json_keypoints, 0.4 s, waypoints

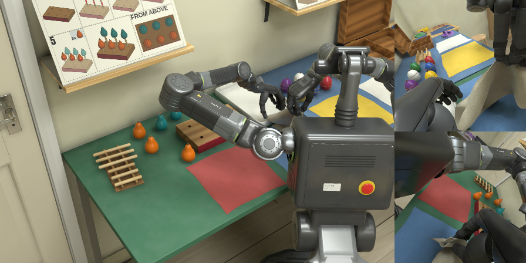R 312 87 153, 0 -1 -100, -42 91 -1, 0, tips 15 39 123, 21 53 127, 5 55 125, -13 47 122, -28 49 109. L 424 156 75, -25 -25 -94, -53 85 -8, 62, tips 15 -8 124, 21 -85 125, 4 -86 125, -13 -86 122, -28 -88 110. Base. Camera -971 414 1083, 78 2 -62, 2 -100 0
{"right": {"points": [311.5, 88.5, 272.5, 316.0, 78.1, 152.6, 307.6, 96.6, 152.4], "thumb": [15.4, 39.1, 123.3], "index": [21.4, 53.4, 126.5], "middle": [5.3, 55.4, 125.4], "ring": [-13.1, 47.4, 121.8], "little": [-27.5, 48.6, 109.2]}, "left": {"points": [454.0, 186.3, 187.5, 402.4, 191.2, 71.7, 445.7, 121.7, 78.6], "thumb": [15.0, -8.2, 124.1], "index": [21.3, -84.9, 125.0], "middle": [3.6, -85.7, 125.3], "ring": [-12.7, -85.8, 121.7], "little": [-27.8, -87.9, 109.6]}, "base": [0.0, 0.0, 0.000]}

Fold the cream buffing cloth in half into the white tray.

{"right": {"points": [311.8, 88.1, 272.5, 316.2, 77.8, 152.6, 307.9, 96.0, 152.4], "thumb": [20.6, 74.6, 104.1], "index": [18.5, 27.9, 114.4], "middle": [4.8, 44.6, 120.0], "ring": [-13.0, 47.0, 121.7], "little": [-27.4, 48.6, 109.2]}, "left": {"points": [442.5, 192.7, 171.9, 395.9, 186.6, 54.1, 440.9, 119.5, 68.4], "thumb": [15.1, -8.0, 124.1], "index": [21.2, -85.5, 125.6], "middle": [3.7, -85.7, 125.2], "ring": [-12.6, -85.5, 121.4], "little": [-28.1, -89.6, 109.1]}, "base": [0.0, 0.2, 0.000]}
